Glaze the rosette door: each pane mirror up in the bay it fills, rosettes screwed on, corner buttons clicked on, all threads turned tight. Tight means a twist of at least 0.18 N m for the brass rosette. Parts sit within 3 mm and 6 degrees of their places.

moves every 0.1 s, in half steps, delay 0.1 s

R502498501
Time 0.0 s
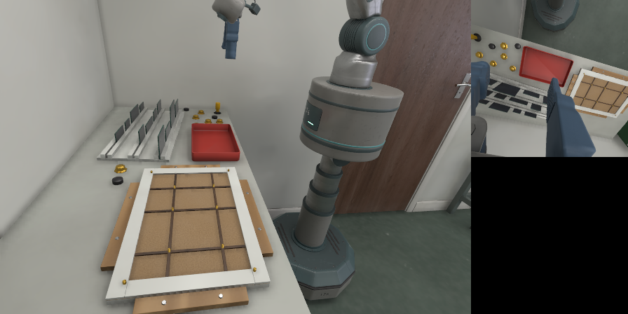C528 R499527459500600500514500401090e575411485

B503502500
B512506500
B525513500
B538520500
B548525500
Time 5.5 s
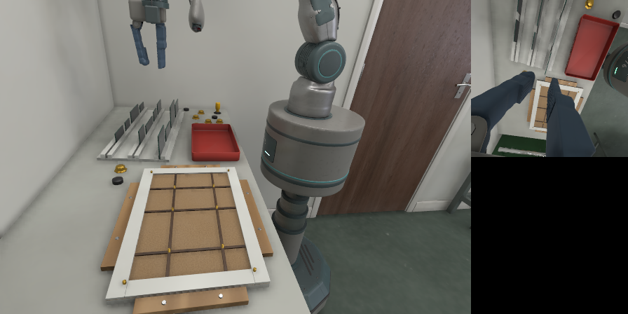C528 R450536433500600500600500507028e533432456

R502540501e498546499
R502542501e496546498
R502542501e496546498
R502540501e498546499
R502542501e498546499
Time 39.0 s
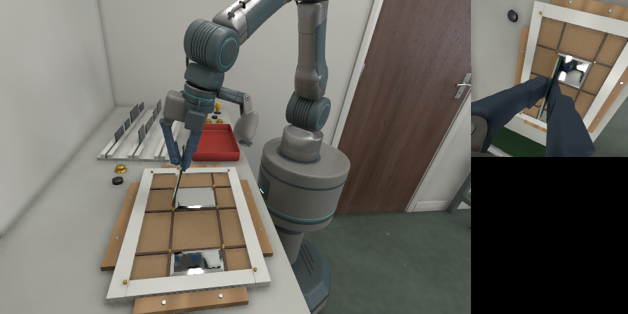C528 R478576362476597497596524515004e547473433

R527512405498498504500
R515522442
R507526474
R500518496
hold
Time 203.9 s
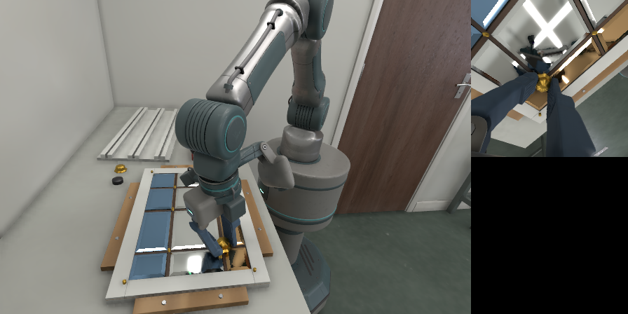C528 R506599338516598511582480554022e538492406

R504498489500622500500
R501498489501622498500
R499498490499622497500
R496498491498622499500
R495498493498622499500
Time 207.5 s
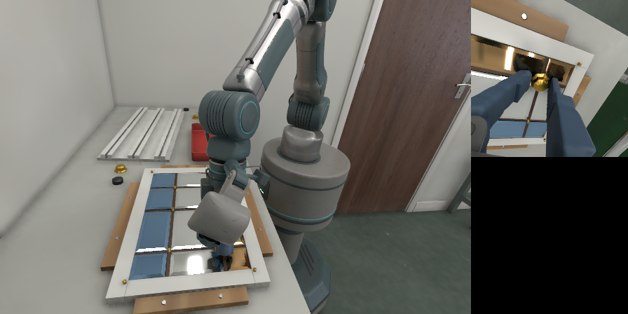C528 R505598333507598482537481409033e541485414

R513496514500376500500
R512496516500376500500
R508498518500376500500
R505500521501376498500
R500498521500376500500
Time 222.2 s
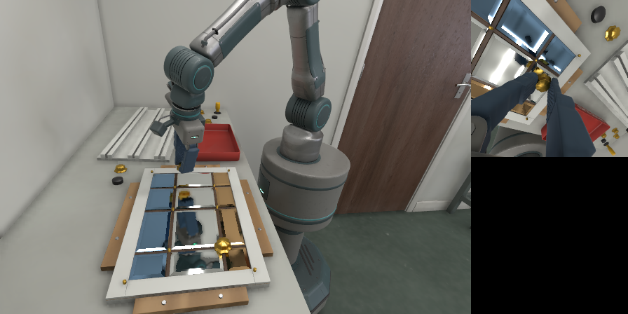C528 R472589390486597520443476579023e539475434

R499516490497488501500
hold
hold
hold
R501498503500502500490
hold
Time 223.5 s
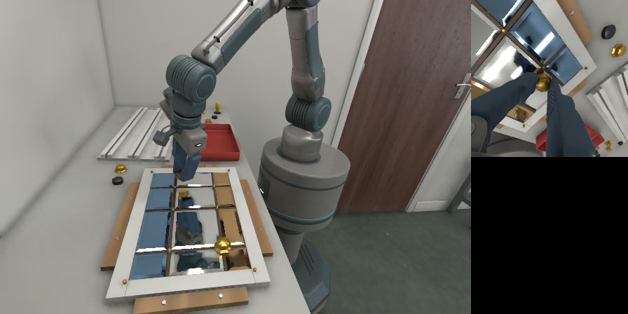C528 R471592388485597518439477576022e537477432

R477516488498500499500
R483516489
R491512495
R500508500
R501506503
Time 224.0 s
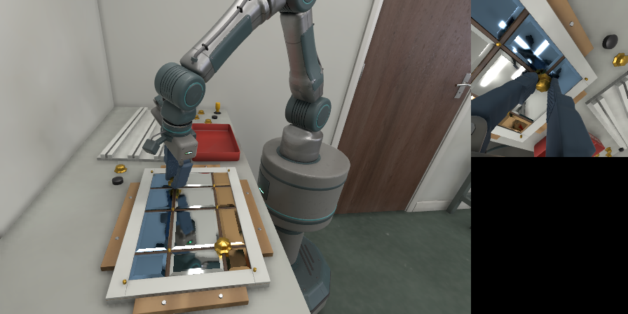C528 R467596386486598517439478576022e534480429

R502506501
R501506503500504500500
R504504505500522500500
R506500506498548499500
R510500507500580500500
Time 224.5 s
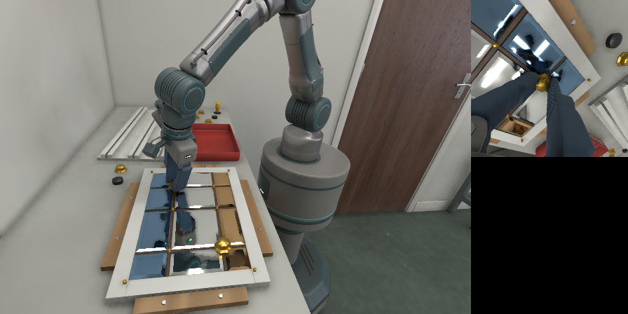C528 R467598386488598518446478581022e532481428

R512500507500604500500
R516500504500616500500
R515498501500620500500
R514498499500620500500
R514498496498620499500
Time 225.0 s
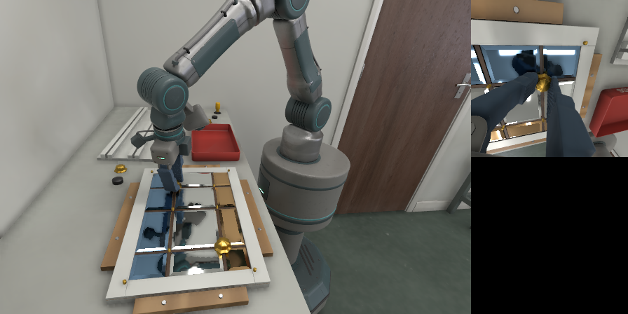C528 R470598386507598521532478592022e526484427

R513498493498618499500
R511498492500620500500
R509498491500620500500
R506498489500618500500
R504498489498618499500
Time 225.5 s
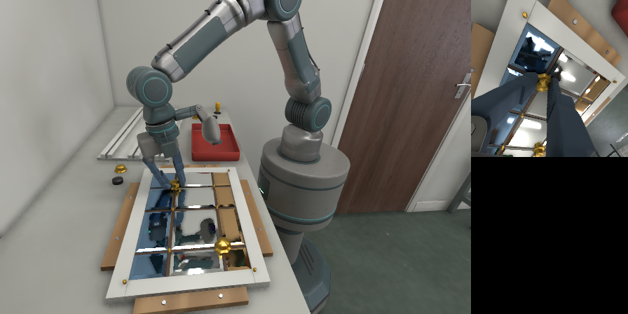C528 R473598384521598505596478520022e524484430

R501498489498618499500
R499498490500618500500
R496498491500618500500
R493498492500618500500
R492498493498620499500
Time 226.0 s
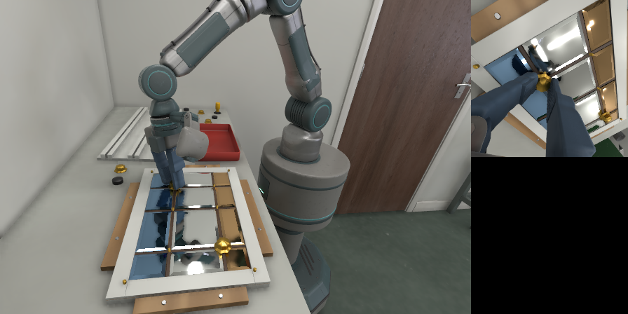C528 R472598381516598486574479436022e526481435

R490498497498620499500
R489498499500618500500
R488498500500616500500
R489498503498614499500
R490496506498610499500
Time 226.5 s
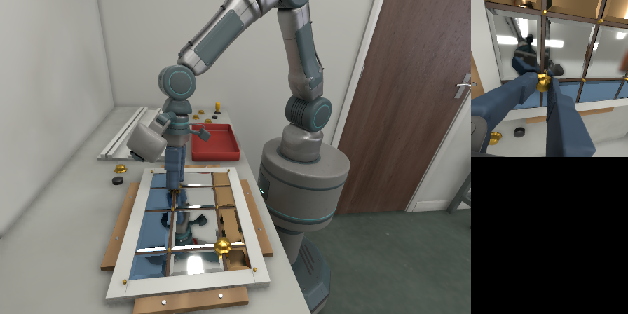C528 R468598380494598479474479406022e534476438

R492496507500604500500
R493496510499602502500
R494494511499602502500
R496494511498606499500
R498494512498608499500
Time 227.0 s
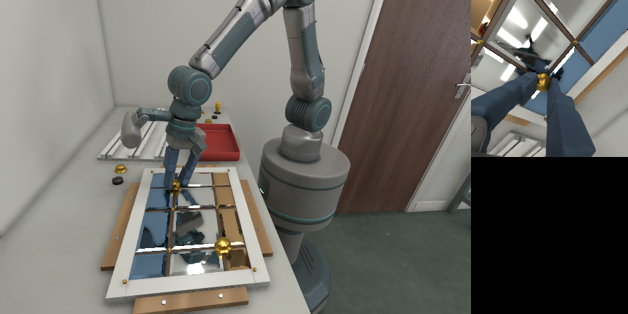C528 R466598382480598492410478463022e537476436

R500492513499606502500
R500492512499588502500
R502492508500564500500
R502492505500534500500
hold
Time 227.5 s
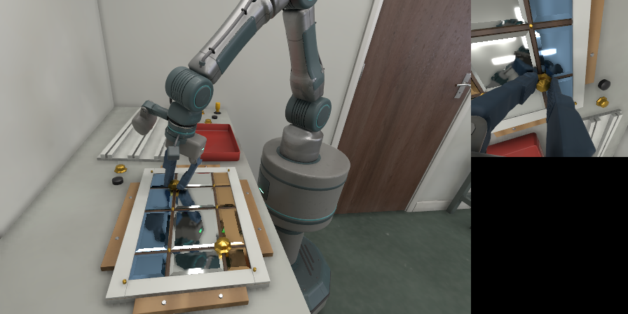C528 R466598385480598508408478533022e536478432

hold
R501496503
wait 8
R501498503500500500511
hold
hold
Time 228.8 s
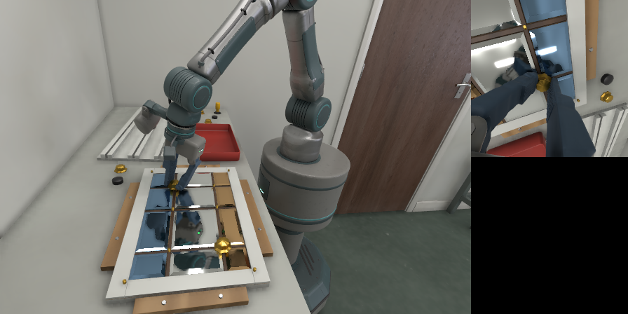C528 R466598385480598508409478535032e535478432

hold
R502496501500490500500
R496494498498470499500
R494494494497442496500
R497496489499414497500
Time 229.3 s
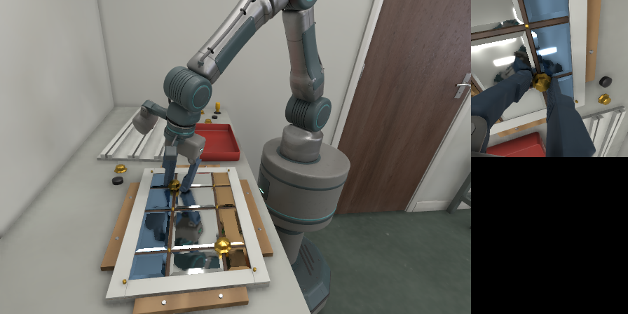C528 R465598384480598505405479523033e535477433

R502498488500394500500
R507498488500388500500
R508496489500388500500
R511496488500388500500
R512496491500388500500
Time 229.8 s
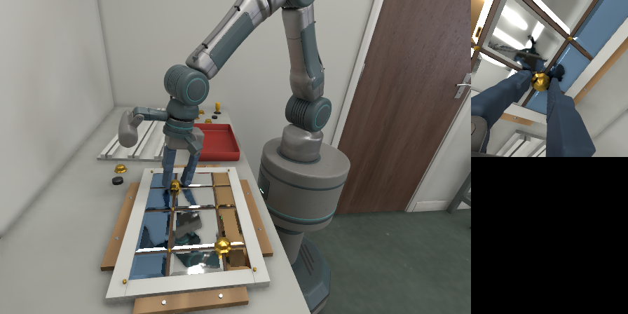C528 R466598381484598488423481439033e535476436

R515498492498386499500
R518498496498384499500
R519498499498382499500
R519496503500380500500
R517498507500378500500
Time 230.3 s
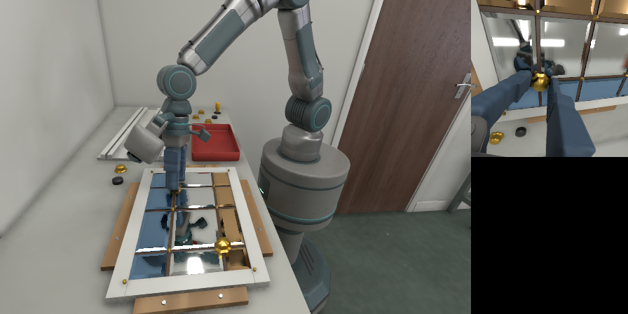C528 R470598379502598481509481402033e531478437

R518498510500376500500
R516498513500378500500
R514498517500378500500
R508496518500378500500
R506498519501378498500
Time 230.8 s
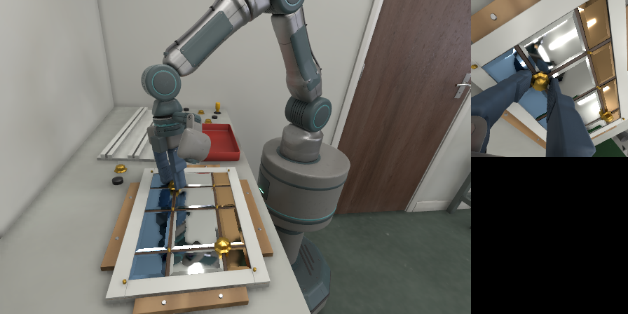C528 R473598382518598492590481460033e526482433

R501498519501378498500
R498498520500378500500
R495498518500378500500
R493496517502378501500
R488498514502378501500
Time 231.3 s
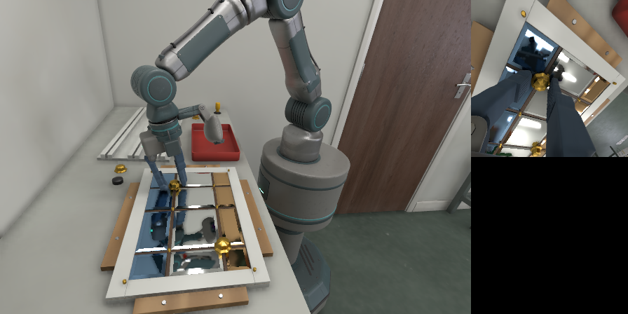C528 R473598386516598511578480559033e526484429

R487496511501380503500
R485498508501380503500
R486496504502380501500
R488500498502394501500
R491500495500418500467
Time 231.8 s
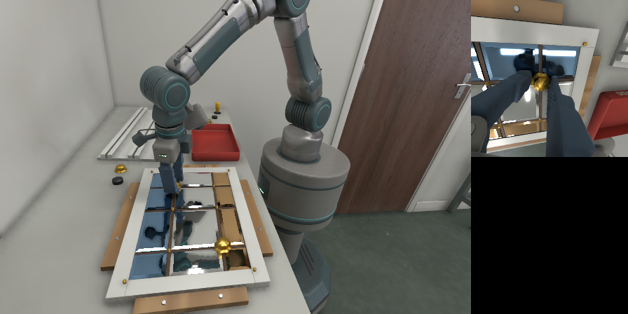C528 R469598387498598520489480597033e530482428

R496500495500452500500
R500498500500480500500
R502498501499496502500
hold
hold
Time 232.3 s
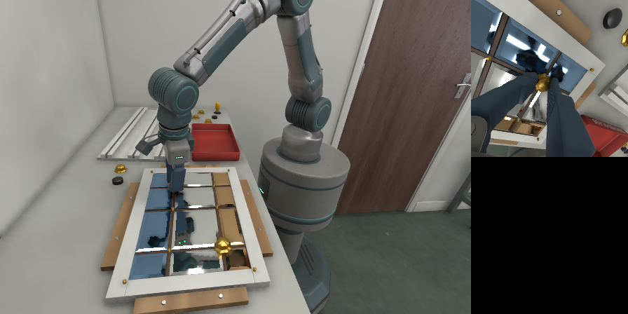C528 R468598386492598518460480589022e531481428

hold
R503498504500518500500
R507498504500540500500
R510498503500572500500
R514498503500600500500
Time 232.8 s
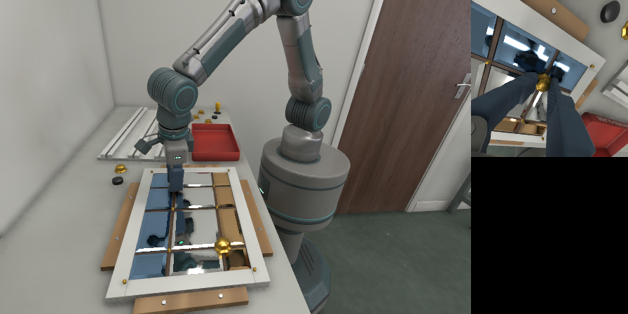C528 R468598386494598519471480594022e531482428

R515498501500618500500
R515498497498622499500
R514498496498622499500
R513498493500622500500
R509498491500622500500
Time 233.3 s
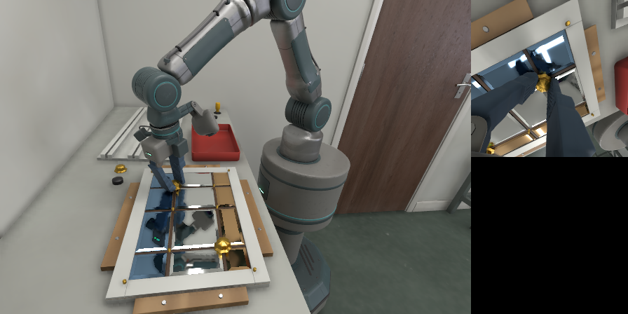C528 R472598386514598514568480570022e525484428

R508498489500622500500
R504498489498622499500
R502498488498622499500
R500498488500620500500
R497498489500620500500
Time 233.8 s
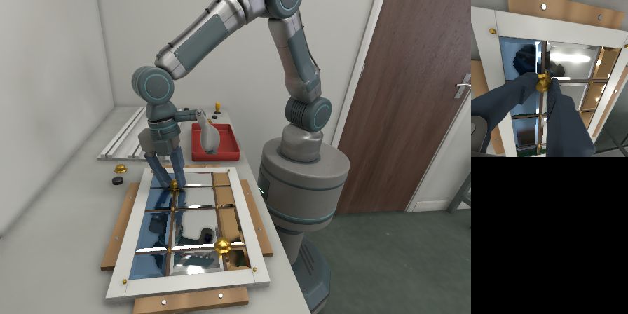C528 R472598382519598495595480475022e525482433

R494498490500622500500
R491498491498622499500
R489498494497622501500
R489498496499622502500
R488498500500620500500
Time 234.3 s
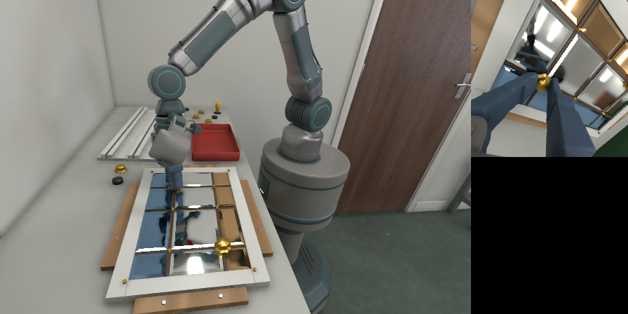C528 R470598380505598481525480405022e531478437

R489498503498618499500
R490498506498614499500
R492498507498610499500
R493498510497606501500
R494498511499606502500
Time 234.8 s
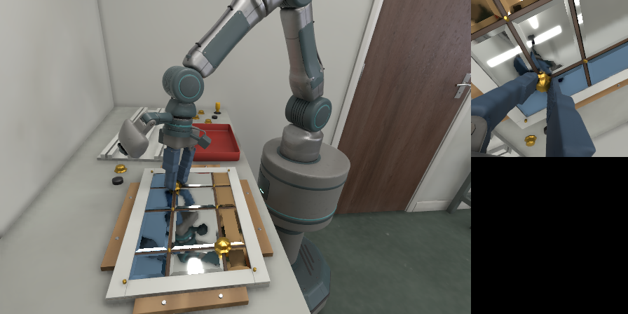C528 R467598381487598486434481427022e535476437

R496498511499606502500
R498498512500610500500
R500498513498612499500
R502498513497598501500
R501498510499574502511
